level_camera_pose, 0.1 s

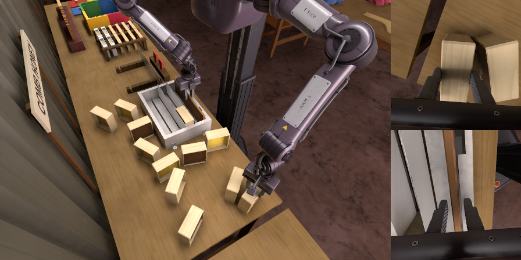R -28 801 868, 0 100 0, 87 0 48, 25. L 225 789 349, 0 100 -1, -75 0 66, 45. Base. Camera 908, 1 78 62, 100 -1 0
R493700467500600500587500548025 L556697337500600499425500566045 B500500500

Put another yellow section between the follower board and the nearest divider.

R493693467 L556689337500600499425500566035
